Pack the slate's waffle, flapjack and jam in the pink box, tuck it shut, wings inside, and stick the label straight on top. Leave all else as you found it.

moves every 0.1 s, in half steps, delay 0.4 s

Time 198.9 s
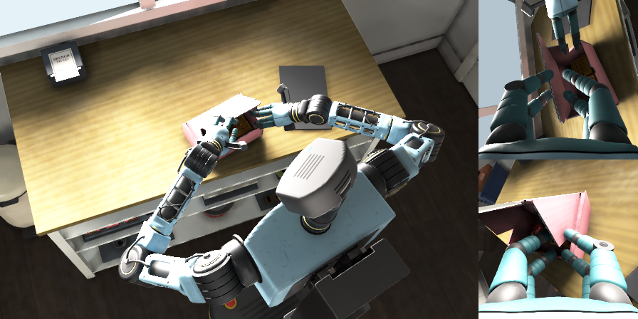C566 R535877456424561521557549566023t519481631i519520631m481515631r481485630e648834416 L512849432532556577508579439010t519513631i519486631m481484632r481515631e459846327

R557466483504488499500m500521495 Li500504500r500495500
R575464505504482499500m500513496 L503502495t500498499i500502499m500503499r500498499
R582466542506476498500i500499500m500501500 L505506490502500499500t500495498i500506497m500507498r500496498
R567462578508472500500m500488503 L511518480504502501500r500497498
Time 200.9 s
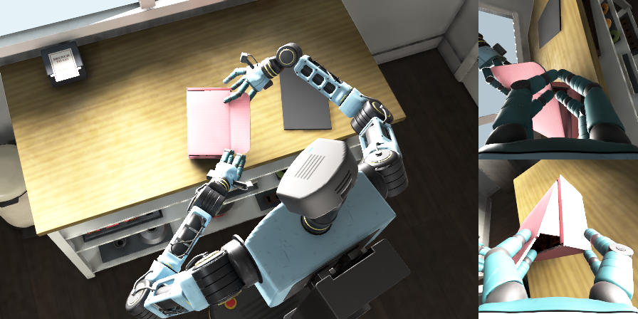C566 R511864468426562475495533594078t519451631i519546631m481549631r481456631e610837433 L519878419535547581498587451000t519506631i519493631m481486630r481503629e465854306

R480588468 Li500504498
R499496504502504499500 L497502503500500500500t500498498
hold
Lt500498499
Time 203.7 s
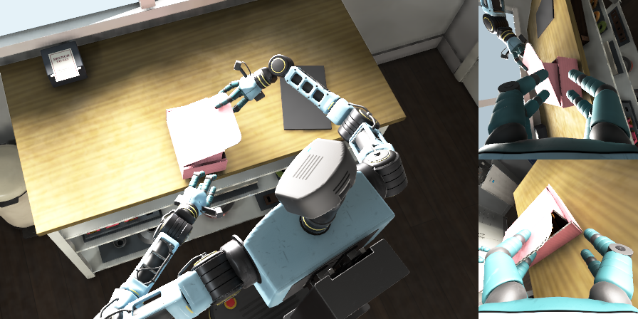C566 R509878469422556473511556582076t519453631i519545631m481546631r481455631e606842429 L498870396534547581497587450028t519522631i519478631m481478631r481522631e449826284

R539524492485532505500t499506500
R533516490490526503500t499507500r500498499
R522508491496518501500t499508500
Rt499509500
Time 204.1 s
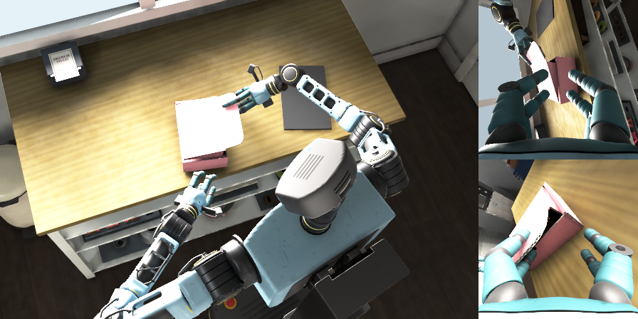C566 R517884470417552481525566571077t519451631i519545631m481546631r481456631e615845425 L498870396534547581497587450028t519522631i519478631m481478631r481522631e449825284

Rt499509500r500497500
Rt499509500r500496500
Rt499510500
hold
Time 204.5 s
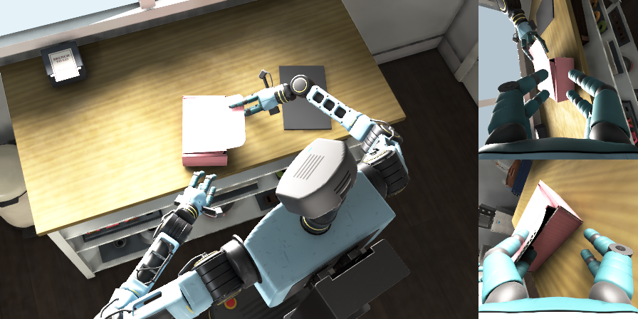C566 R522887469413549491533571562078t519451631i519545631m481546631r481456631e623848421 L498870396534547581497587450028t519522631i519478631m481478631r481522631e449825284

Rt499510500r500496499
Rt499511500
L502500499
L502500501
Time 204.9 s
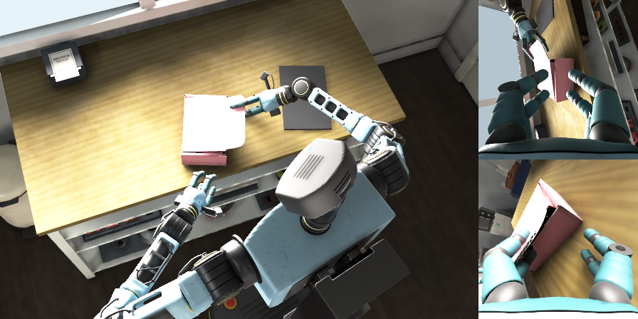C566 R523887469413549492534571562077t519452631i519545631m481546631r481455631e624848420 L498870396534547581497587450028t519522631i519478631m481478631r481522631e449825284

Rt499511501r500495500
hold
Rt499512501
Rt499512500r500495499
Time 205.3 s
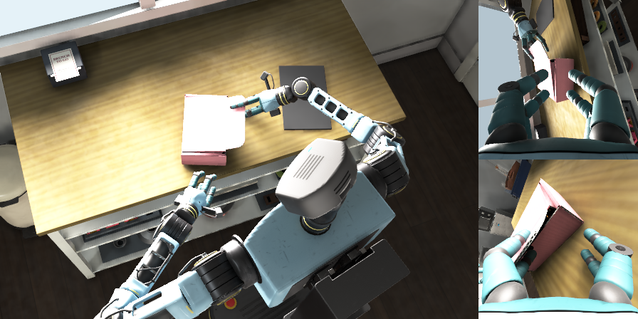C566 R522887469413549492534571562076t519453631i519545631m481546631r481456631e624848420 L498870396534547581497587450028t519522631i519478631m481478631r481522631e449826284

Rt499512500
hold
Rt499512500r500494499 Le492490507
hold
Rt500513500 Le483478513
Rr500493499 L504500501
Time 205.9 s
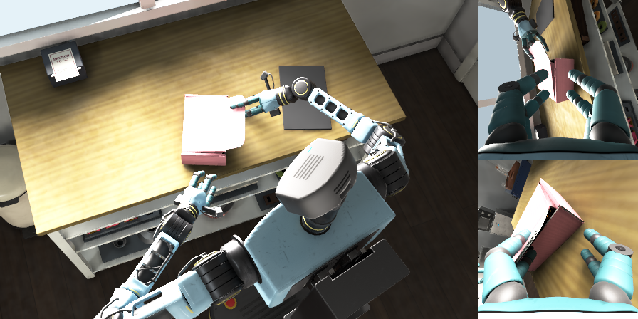C566 R522887469413548492534571562076t518453631i519545631m481546631r481456631e624848420 L498870397534547581497587450028t519522631i519478631m481478631r481522631e449826284

L510500505499496498500
L520502513499488496500
L536502523500476494500e531570512
L547502532500466492500e553602517
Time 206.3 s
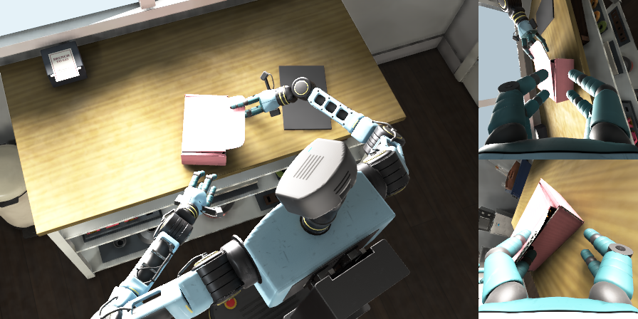C566 R522887469413548492534571562075t518454631i519545631m481546631r481455631e624848420 L498870397534547581497587450028t519522631i519478631m481478631r481522631e448824285

L554500542501458489500
L558500547500454487500
Rt499513499r500493498 L559500549498452488500
L561500549498452488500
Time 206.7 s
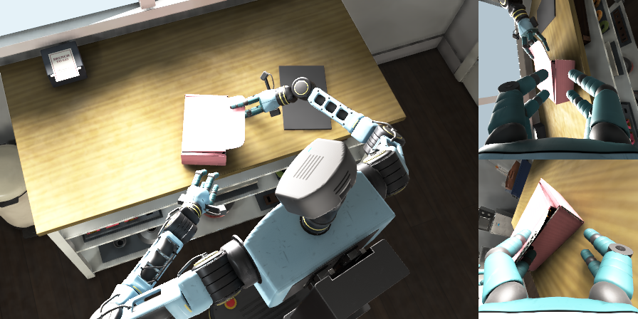C566 R522887469413549492534571562075t519454631i519545631m481546631r481455631e624848420 L500871398531547582501587450028t519522631i519478631m481478631r481522631e449828287

L562500548498452488500
Rt499512500 L562502548498452488500
Rr500493499 L564500548498452488500
L557500544498456488500
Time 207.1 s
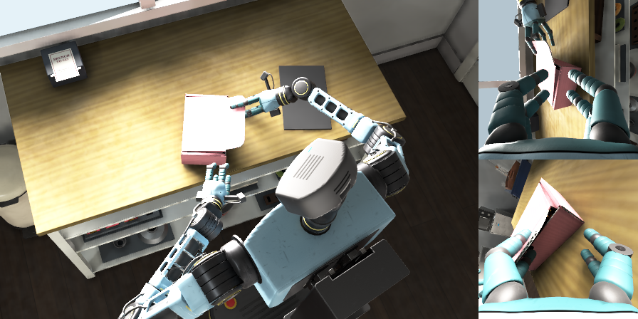C566 R522887469413549492534571562075t519454631i519545631m481546631r481455631e624848420 L509871406514546588518586452028t519522631i519478631m481478631r481522631e463848291

L540498528
Rt499511501r500493499
L507500502
Rt499511501
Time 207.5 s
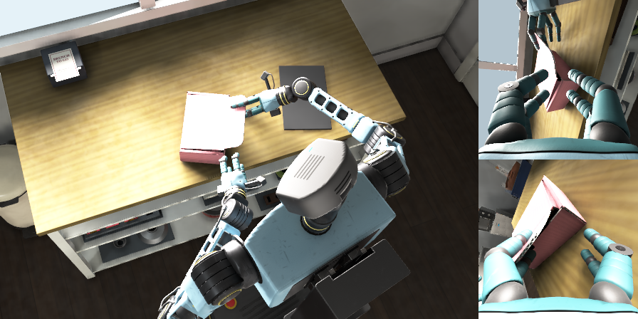C566 R523887469413548492534571562073t519456631i519545631m481546631r481455631e624848420 L518871414494546588535584458028t519522631i519478631m481478631r481522631e485863299

Rr500494499
R499498498500500500500
Rt499510500
hold
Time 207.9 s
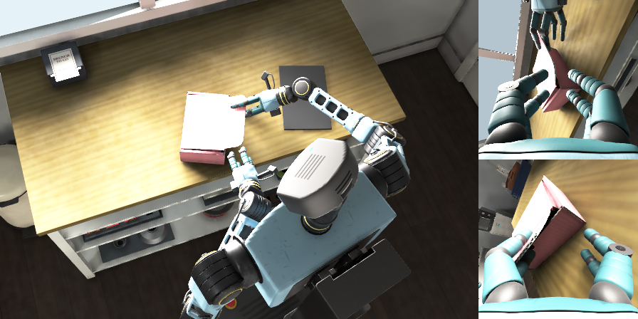C566 R523887469413548492534571562074t519455631i519545631m481546631r481454631e624848420 L522871417485547587543582463028t519522631i519478631m481478631r481522631e497867304

R499500498r500495499
hold
Rt499509500
L499500502500498500500
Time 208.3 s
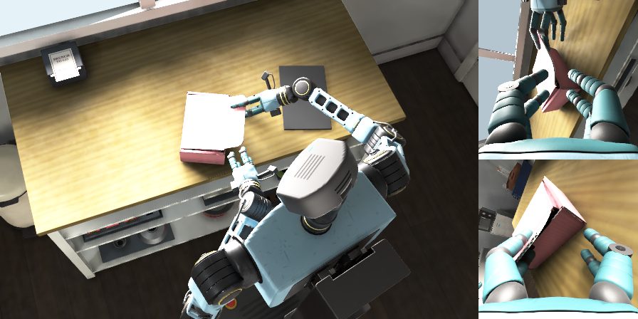C566 R523887469412547493533571562073t518456631i519545631m481546631r481454631e625848420 L522871417485547587543582463028t519522631i519478631m481478631r481522631e497867304

L499502511500496500500
Rt500508500r500496499 L498506528501490498500
L495510545501486498500
L494514562501480498500
L493516573501478496500
Rt499507500 L494516577501476496500
L493516575501476496500
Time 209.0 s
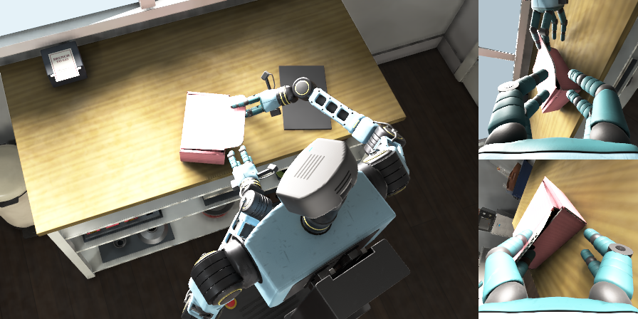C566 R523887469412547493533571562073t518456631i519545631m481546631r481454631e625848420 L522872419483547587544582464028t519522631i519478631m481478631r481522631e499867306

L494512564501480498500
Rt499507500 L495510547501484498500
Rr500496500 L496506528
Rt499507500 L498502513
